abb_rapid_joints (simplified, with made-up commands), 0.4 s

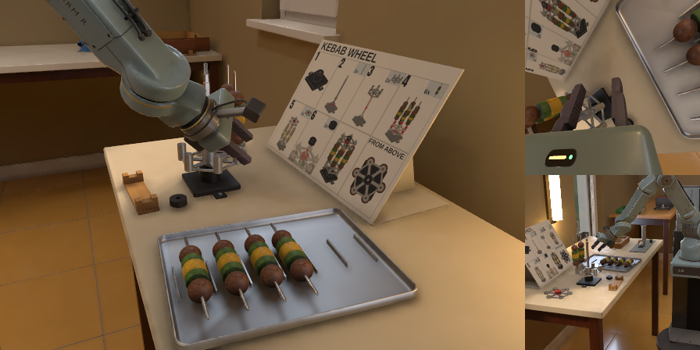R joints 22 38 -43 124 -3 -15 -94, 310 -475 131, 7 -70 -71, -80 38 -46, 41. Torso joints 480. Base. Camera -280 -243 390, 83 -37 -42, -41 -91 1
MoveAbsJ [22.4,37.9,-43.1,123.8,-3.3,-14.9,-93.8], v10, fine, tool0;
g_MoveTo 40.5;
Set_torso [480.1];
Set_base [0.0,0.0,0.0];

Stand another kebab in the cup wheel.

MoveAbsJ [38.3,34.1,-29.6,119.4,-5.3,6.0,-90.2], v200, fine, tool0;
Set_base [-0.1,0.0,0.0];
